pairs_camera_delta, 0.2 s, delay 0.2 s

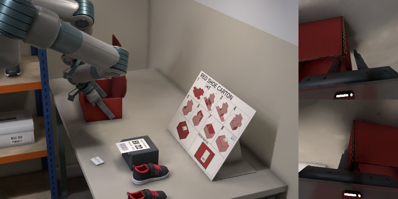R -178 74 1936, 53 69 49, -27 -41 87, 9. L -238 -33 2141, 55 68 49, -27 -41 87, 44. Base. Camera 898, 3 -91 -42

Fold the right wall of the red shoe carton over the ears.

R: position x=+11 y=+10 z=-20 rotation rx=+0.8 ry=+1.2 rz=-1.9 grip=-1 | L: position x=+4 y=-92 z=-39 rotation rx=-4.7 ry=-2.6 rz=+6.5 | base forward=+0 left=+0 turn_left=+0.0
